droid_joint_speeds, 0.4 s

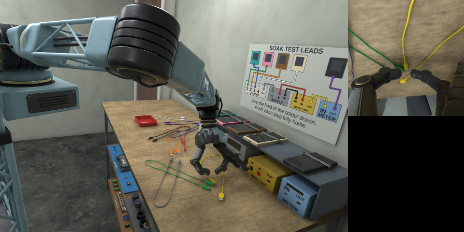R joints 86 84 67 108 -105 82 59, 501 -468 32, -15 -31 -94, 84 -54 5, 19, tips 0 -22 158, 30 124 157, 0 20 160, -30 124 157. Torso joints 621. Base. Camera -140 -821 489, 71 63 -32, 68 -73 7

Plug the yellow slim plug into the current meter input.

[-0.02, 0.06, -0.08, -0.05, -0.07, -0.06, 0.01, 0.87, 0.000, 0.000, 0.000, 0.000, 0.000, 0.000, 0.000, 0.000, 0.000, 0.000, 0.000, 0.000, 0.000, 0.000, 0.000, 0.000]
